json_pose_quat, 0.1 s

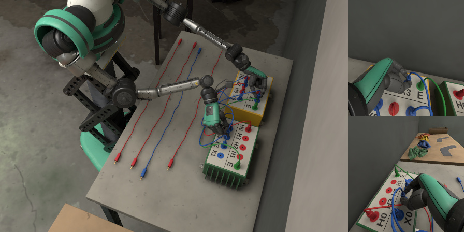R 641 -145 138, 65 -4 -76, -4 -100 1, 2, tips 16 34 124, 16 57 125, 7 45 63, -10 43 56, -22 42 51. L 723 99 135, 30 -58 -76, -89 -46 0, 1, tips 16 -35 124, 16 -58 125, 7 -45 64, -10 -43 57, -22 -42 52. Base. Camera 667 -858 1209, -19 54 -82, 94 35 1
{"right": {"position": [0.641, -0.145, 0.138], "rotation": [0.013, 0.937, -0.016, 0.349], "gripper": 0.002, "thumb": [0.016, 0.034, 0.124], "index": [0.016, 0.057, 0.125], "middle": [0.007, 0.045, 0.063], "ring": [-0.010, 0.043, 0.056], "little": [-0.022, 0.042, 0.051]}, "left": {"position": [0.723, 0.099, 0.135], "rotation": [0.179, 0.801, -0.487, 0.298], "gripper": 0.001, "thumb": [0.016, -0.035, 0.124], "index": [0.016, -0.058, 0.125], "middle": [0.007, -0.045, 0.064], "ring": [-0.010, -0.043, 0.057], "little": [-0.022, -0.042, 0.052]}, "base": [0.000, 0.000, 0.000]}

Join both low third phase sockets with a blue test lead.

{"right": {"position": [0.642, -0.146, 0.132], "rotation": [0.012, 0.938, -0.016, 0.346], "gripper": 0.000, "thumb": [0.020, 0.072, 0.104], "index": [0.024, 0.020, 0.102], "middle": [0.007, 0.045, 0.064], "ring": [-0.010, 0.042, 0.056], "little": [-0.021, 0.041, 0.052]}, "left": {"position": [0.723, 0.100, 0.129], "rotation": [0.179, 0.802, -0.487, 0.297], "gripper": 0.000, "thumb": [0.020, -0.072, 0.105], "index": [0.023, -0.023, 0.105]}}
